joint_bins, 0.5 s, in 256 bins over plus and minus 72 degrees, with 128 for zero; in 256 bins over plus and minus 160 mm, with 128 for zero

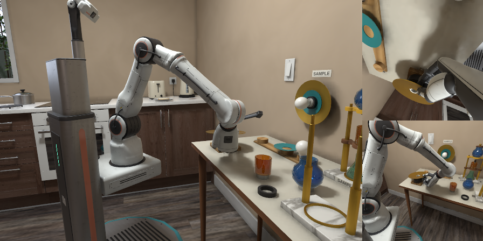R joints 71 20 109 16 95 18, 421 -322 92, 74 67 -7, -5 -4 -100, 0, tips 21 57 176, 33 74 177, 9 75 176, -14 60 80, -31 59 73. Torso joints 332. Base. Camera -427 -929 366, 66 73 -19, 74 -68 -3

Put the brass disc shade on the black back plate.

124 123 130 124 115 140 0 128 128 128 128 128 128 128 128 128 128 128 128 128 128 128 128 128 128 128
